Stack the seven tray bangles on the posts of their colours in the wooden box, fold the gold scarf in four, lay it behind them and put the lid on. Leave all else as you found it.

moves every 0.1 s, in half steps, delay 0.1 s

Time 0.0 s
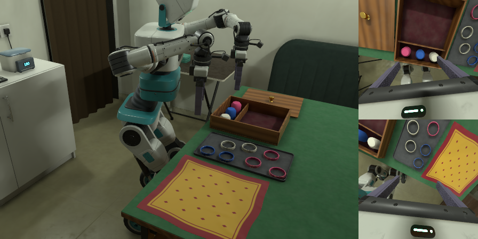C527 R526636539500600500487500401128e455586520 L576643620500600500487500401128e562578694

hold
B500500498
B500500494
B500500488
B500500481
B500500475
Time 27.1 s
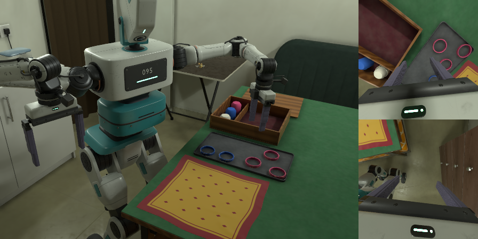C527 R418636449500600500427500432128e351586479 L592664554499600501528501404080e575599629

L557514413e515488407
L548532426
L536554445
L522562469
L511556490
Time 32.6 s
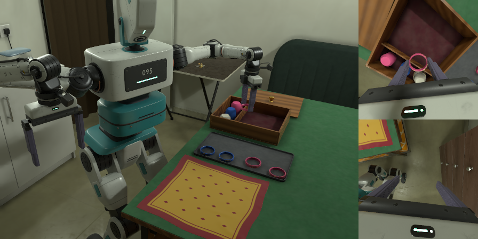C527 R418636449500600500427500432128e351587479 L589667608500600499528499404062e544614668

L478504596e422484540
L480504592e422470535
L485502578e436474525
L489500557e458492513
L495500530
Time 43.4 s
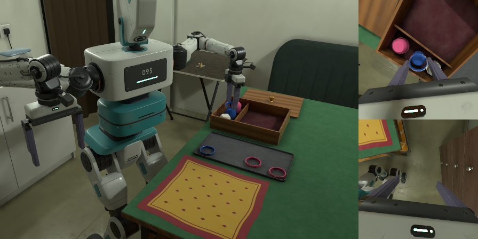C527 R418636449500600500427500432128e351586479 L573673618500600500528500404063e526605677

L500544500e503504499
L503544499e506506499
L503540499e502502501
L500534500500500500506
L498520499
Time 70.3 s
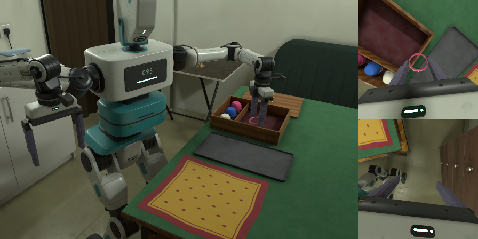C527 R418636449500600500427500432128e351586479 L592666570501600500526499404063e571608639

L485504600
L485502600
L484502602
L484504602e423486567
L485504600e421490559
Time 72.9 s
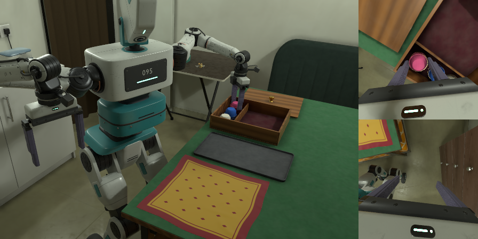C527 R418636449500600500427500432128e351586479 L582681637500600500529500404069e521600679

hold
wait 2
L500472500e497504501
L500442500e494502501
L500418500e494498501
L498408499e497494501
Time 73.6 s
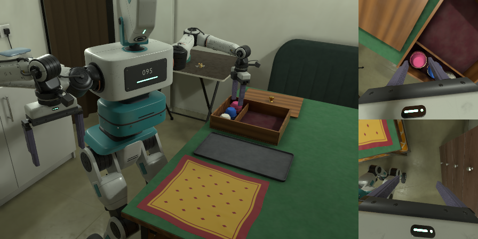C527 R418636449500600500427500432128e351586479 L583672638500600500529500404068e520601679

L500420500e507494497
L500442500
L500468500
L500490500
hold
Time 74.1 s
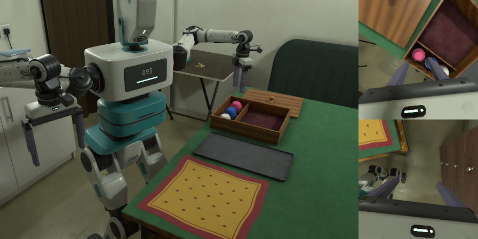C527 R418636449500600500427500432128e351586479 L583656638500600500529500404068e521599679

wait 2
B500500499
B500500489
B500500472
R497500501 L501500498 B500500456
B500500447
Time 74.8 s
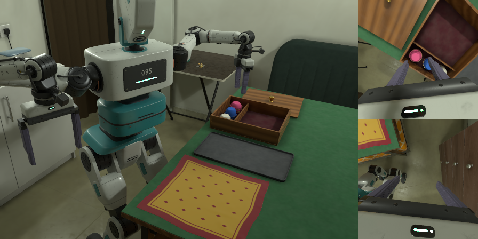C527 R413636450500600500424500435128e348586483 L585656632500600500525500403068e525599676

L499500497500502500500 B500500447
B500500456
L500500500 B500500471
L501500503
R503500499
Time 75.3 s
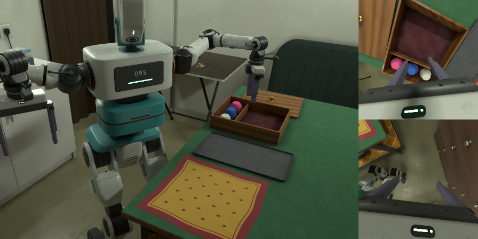C527 R392636458500600500414500449128e334586502 L593656607500600500507500400068e542599661

hold
L500500500
hold
hold
hold
Re498518492
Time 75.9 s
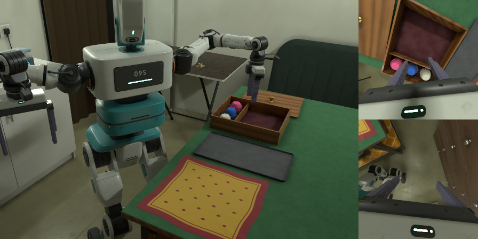C527 R392636458500600500414500449128e334586502 L593656608500600500507500400068e542599661

Re498538482
Re500540478
Re500536481
Re503534481
Re505530482
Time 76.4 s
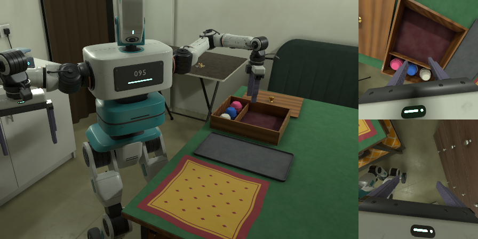C527 R392636458500600500414500449128e334594498 L593656608500600500507500400068e542599661

Re504522486
Re502518489
R500500500500500500460 L500500500500500500497
R514504504500498500460 L497502479500502500500
R533508512500494500460 L493502452501506498500
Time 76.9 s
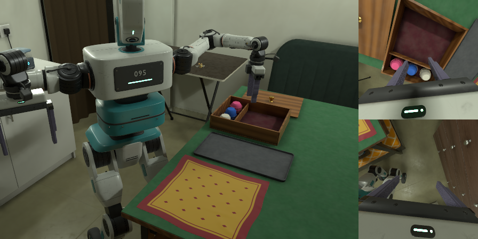C527 R392636458500600500414500449128e335600495 L593656608500600500507500400068e542599661

R540510512500494500500 L492502442501506498500
R536510511500496500460 L492502450498504499497
R531508511501496498460 L493500455498506499500
R530506510501496498460e516510475 L493500455498506499497
R531506511502494501460 L493502452498504499500e530508479
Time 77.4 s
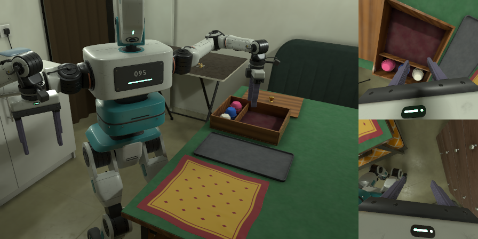C527 R402638461500600500416500445088e339604487 L592656594501600500502500400062e550599656

R547512516500492500462e532512459 L492504432498506499497e545514465
R565516521500492500500 L489504407499510497500
R574516522500490500500 L485504395499512497497
R574518522501488498500e553496448 L484504392499512497500
R573518524501490498500e554494454 L484502392498512496497
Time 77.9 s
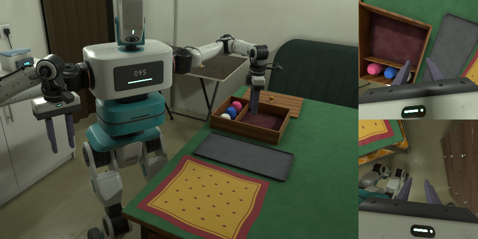C527 R418642467500600500421499438042e353608471 L588657570503600500493500400053e569603639

R573516524501490498500e567500453 L485502395497512498500
R573518524501490498500 L486504393497510498497
R573518524501490498500 L486504393498510496500
R573518524501488498500 L485504395499512497497
R573516524500488500500 L484504392499512497500
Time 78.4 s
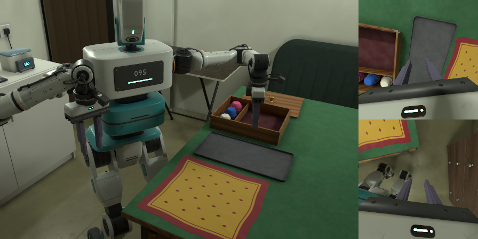C527 R437646473499600500427500432042e369609461 L584658543506600498483499401047e580607617

R573516524498490499500 L484504392498512496500
R573518524499490497500 L485504395498512496500
R573518524501490498500 L485502395498512496500
R573518524501490498500 L486502393498512496500
R573516524501490498500 L486502393496510495497
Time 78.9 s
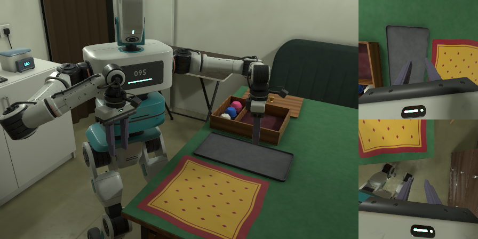C527 R459652480499600500435499424042e397612453 L580659510508600498471500404044e584611580

R573516524501488498500 L486504393496510495500
R573518524499488497500e570484503 L486504393498512496500
R573518524499490497500e560464503 L486502393498512496500
R573516524499490497500e561456506 L488502394497512498500
R573516524501490498500 L489502393495512497500
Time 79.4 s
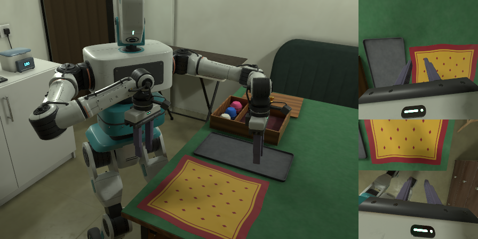C527 R478656486499600500443500418042e413609454 L576660483510599496462501407041e577611558

R570520521501490498500 L488508394496512495500
R566530519499488497500e557502515 L487516396496512495500
R554554516499492497500 L491542418496510495500
R537576512501496498500 L496570447
R522578507501498498500 L501576472
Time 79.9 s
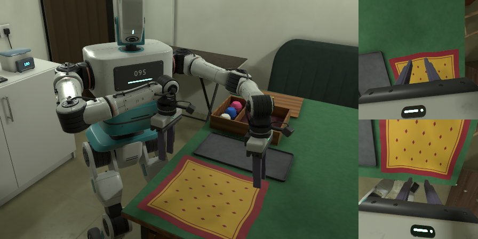C527 R497667492499600500451500413042e432610458 L571667455512599494452500412041e557610532

R506564502 L504564491
R500536500 L504536501
hold
hold
hold
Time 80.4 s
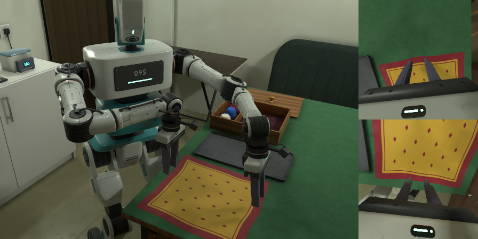C527 R499679493500600500452500412042e431615459 L572678453513599493452500412041e557614532

L500502500
hold
L500500500
hold
R499502502 L500502500
R498520503 L499518502502502501500
R498540503 L499538504502500504500
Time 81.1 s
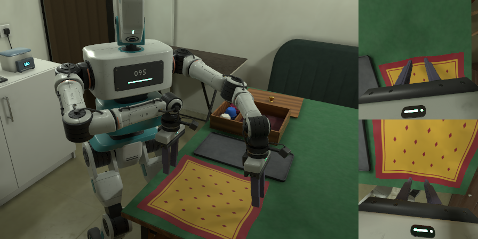C527 R498679493500600500452500412042e431616459 L572679453513599493452500412041e556615532

R498544503 L499544504502500504500
R499538504498498499500 L499538502
R499528502 L499528502
R500520500500500500500 L502520501
R500512500 L502512501
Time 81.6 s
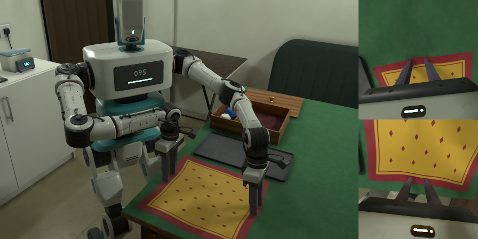C527 R498689494500600500452500412042e431621460 L571689453511599494452500412041e555619532

hold
hold
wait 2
R500506500500500500494 L500506500502500501494
hold
hold
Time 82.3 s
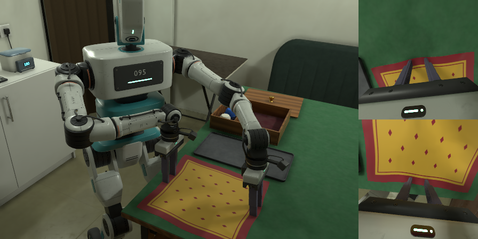C527 R498689494500600500452500412042e431621460 L572689453511599494452500412041e555619532

R500506500500500500494 L502506501500500500494
R500506500500500500494 L501506503500500500494
R500506500500500500494 L501506503500500500494
R500506500502500501494 L500506500500500500494
R500506500502500501494 L500506500500498500494
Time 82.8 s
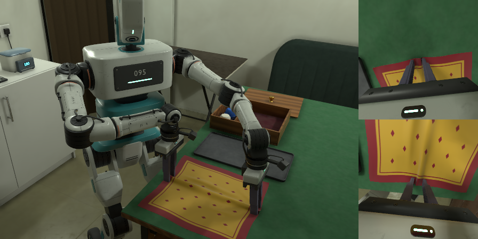C527 R498689494500600500452500412028e431621460 L572689454511599494451500413027e555619532

R500506500500500500494 L500506500500500500494
R500506500500500500494 L500506500502500501494
R500506500500500500494 L500506500502500501494
R500506500500500500494e501494498 L500506500500500500495
R500506500500500500495 L500506500500500500496
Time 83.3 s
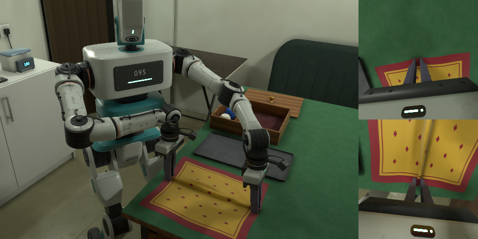C527 R498689494500600500452500412014e431621460 L572689454511599494452500412012e555619532

R500506500500500500496
L500506500500500500497
hold
R498498499502500501497 L500498500
R498484499 L500484500
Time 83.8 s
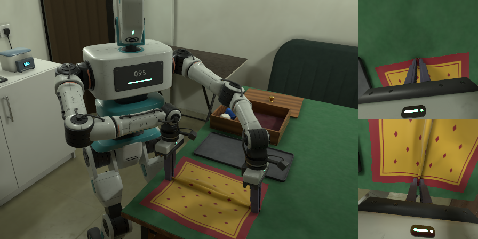C527 R498689494501600500452500412010e431620459 L571689454511599494452500412009e555619532

R500468500 L500468500500500500497
R499462502 L500462500
R500472500 L502470501
R501488498
hold
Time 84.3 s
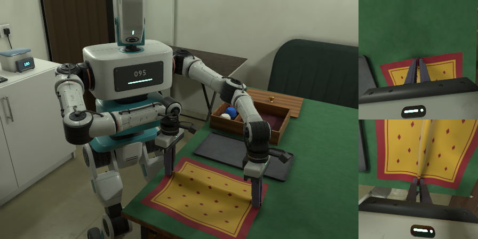C527 R498682494500600500452500412009e431617459 L572682454511599494452500412009e556616532

L498500499
hold
hold
hold
R501472506 L502472504
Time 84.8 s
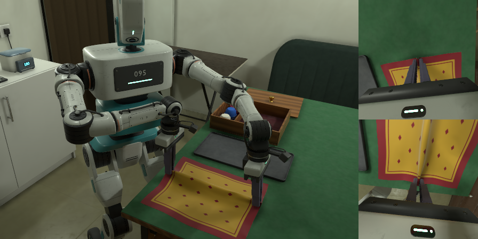C527 R498682494500600500452500412009e431617459 L571682454511599494452500412009e556616532

R501440510 L503442509
R504416517 L504416517
R507406522499500502500 L507404522
R510402528 L510400528
R513402535e525414516 L513402535
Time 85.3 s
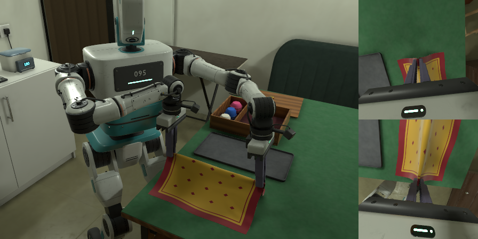C527 R499662498500600500452500412009e435608460 L573662457511599494452500412009e560608535

R516404541e530408524 L516406541
R519408548e529410533 L519408548
R523418556e534426539 L523418556
R527432561e541446543 L528432563e531454551
R533464570 L533464570e539460568
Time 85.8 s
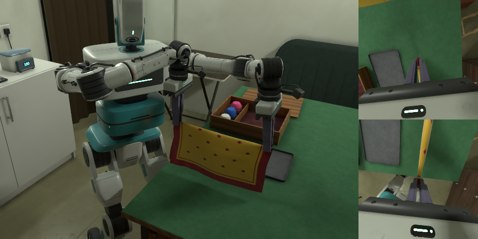C527 R506635513500600500452499412009e446583470 L579635473511599494452500412009e570594548

R535498571 L536496569e539476573
R525530545 L524530547
R508552513 L506552513
R486556477 L486558477
R473548449 L474548452
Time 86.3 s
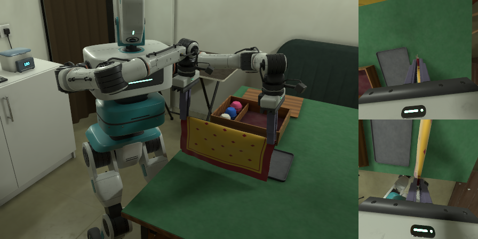C527 R510642522499600499452499412009e454584476 L584642482511599494452500412009e576594559

R465540437 L465540437
R463536433 L463538433
R463538435 L464538434500498500500
R465542437 L465542437
R467546438 L466546439
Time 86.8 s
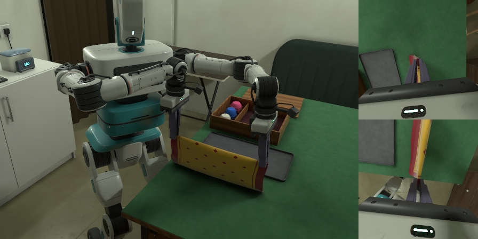C527 R501653505500600500452500412009e440592464 L574653465510599495452501412009e568598544

R467548440e448524473 L467550440
R470554447e450524477 L471554445497502498500
R472560451e457532482 L475560450492500497500
R477566459e464540486 L478568457491500496500
R481570464e467546488 L482570465491500496500
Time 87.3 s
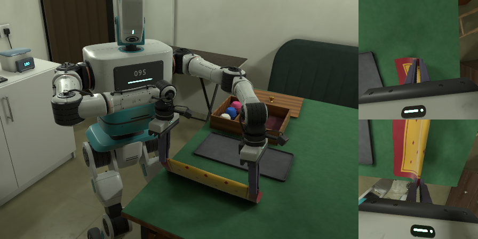C527 R492669490500600500452500412009e426601457 L566669450511599492452498412009e555604531

R485566471 L484566470491500496500
R488560475 L488560475489500495500
R489556481 L490556482489500498500
R493548486498502499519 L493548486491500499519
R495526492 L495526492
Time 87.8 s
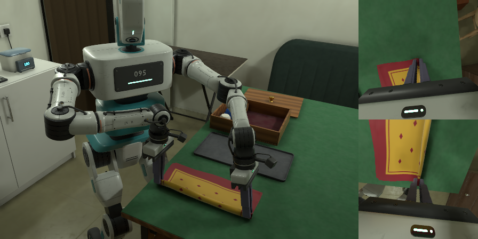C527 R488687482500600500452500412009e419613455 L562687442515597483452492412009e552615529

L499506497
R500500500
L500500500
hold
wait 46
R499472497 L499472497
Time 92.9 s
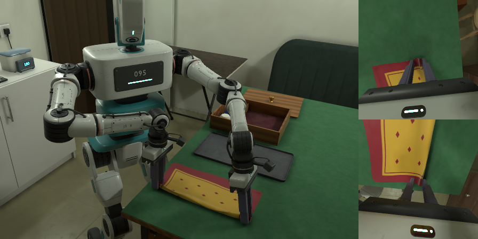C527 R488688482500600499452499412028e419613455 L562688442515597482452491413028e552615529

R499444494500498500500 L497446498
R508438488501492498500 L493436507499492502500
R517448485501484498514 L490446520499484504514
R523466484501474498500 L489466528500476507500
R525484488502468497500 L490484534501468510500
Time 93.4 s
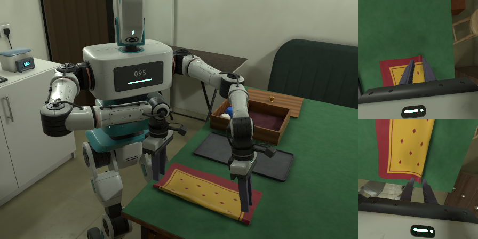C527 R490676480501600500457500410028e418608454 L560676444514597483458490410028e555609530

R527494484501466496500 L491494539500466512500
R530496484501464496500 L489498543500466512500
R531496485502464494500 L488500545500466512500
R531498485502466494500e513494502 L487498542500466512500
R530498484501466496500e512494503 L489498543500466512500
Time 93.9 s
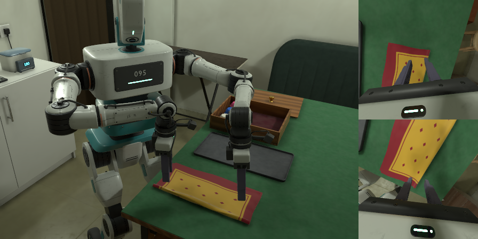C527 R498673475505600503490503401042e422608455 L557673455510598485489486402042e564609539

R530498484501466496500 L489498543501466510500
R531498485502466494500 L489498543501466510500
R531498485502466494500 L487498542500466512500
R531498485501466496500 L487498542500466512500
R530496484499466494500 L489498543501466513500
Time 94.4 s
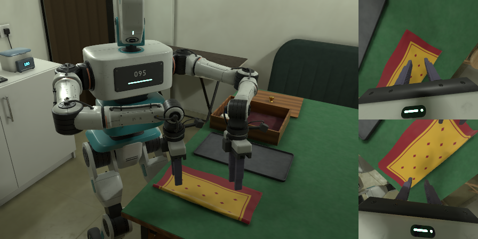C527 R507673471508599507526505404042e428608457 L554673468504599487527486405042e572610550

R530496484500464493500 L489498543501466513500
R530498484502464494500 L487498542500466512500
R531498485501466496500 L487498542501466510500
R530498484501466496500 L490498541501468510500
R530498484502466494500 L488498540500468512500
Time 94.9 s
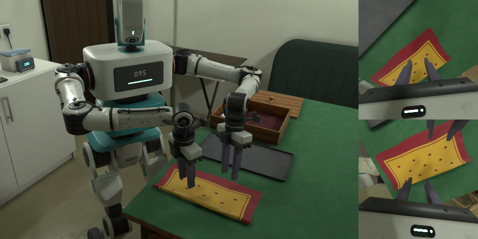C527 R516672466509599511557504418042e435609460 L550672479498599487558490419042e578612560

R530498484502466494500 L488498540500466512500
R529498485499466494500 L488498540500466512500
R526502486499466494500 L489500538500466512500
R522506488501464496500e530494517 L490504534501466510500
R521510490501468496500e527498517 L491512528501470510500
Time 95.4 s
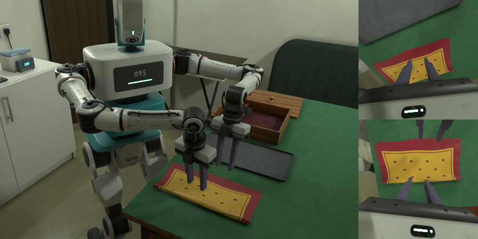C527 R523672462510598515579502439042e442610463 L547671489493598484580496440042e581613569

R518526490501482496500 L493528522500482507500
R514542493499494497500 L495540518
R507530493 L498530511
R502508497
hold
